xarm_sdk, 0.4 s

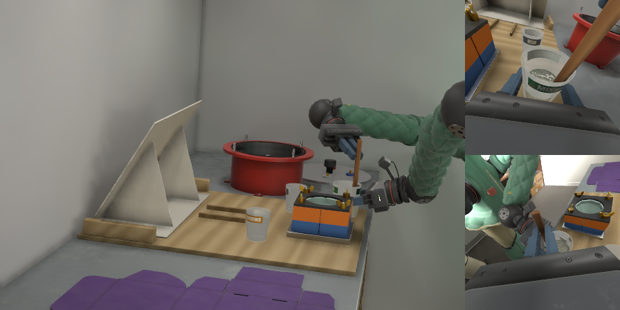R 568 -474 171, -17 92 -37, 98 19 2, 11. L 599 -450 51, 82 -47 -32, -50 -86 0, 67. Base. Camera 1302 1445 576, -20 -96 -21, -98 19 7
right.set_servo_cartesian([568.0, -474.0, 171.0, 177.1, -68.5, 103.7])
right.set_gripper_position(86)
left.set_servo_cartesian([598.6, -449.5, 51.0, -179.4, -71.1, -30.7])
left.set_gripper_position(521)
base.move(0.0, 0.0, 0.0)

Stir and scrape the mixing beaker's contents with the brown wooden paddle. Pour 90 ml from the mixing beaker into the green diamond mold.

right.set_servo_cartesian([619.1, -490.4, 171.6, 178.6, -68.3, 102.6])
right.set_gripper_position(1)
left.set_servo_cartesian([600.6, -449.0, 50.4, -179.2, -71.2, -30.8])
left.set_gripper_position(495)
